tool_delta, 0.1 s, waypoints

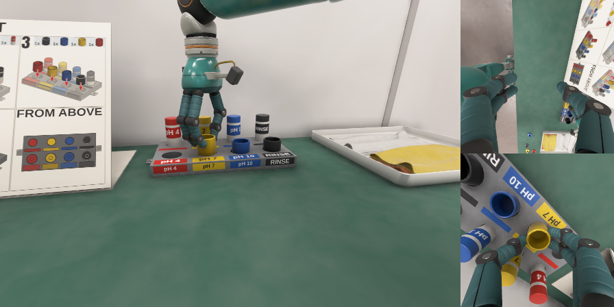R -48 121 429, 1 100 0, -54 1 -84, 30, tips 0 -23 145, 12 24 146, -12 23 146. L -299 -153 117, -1 100 0, -20 0 98, 64, tips 0 41 145, 12 -40 147, -12 -40 147. Base. Head -12 20. Camera 999, 0 34 94, 100 0 0

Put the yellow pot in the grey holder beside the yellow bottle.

R500500509500500500486t500511496i500491497m500493498 L499500500500500500501t500500500i500500500m500500500 B500500500 E501500
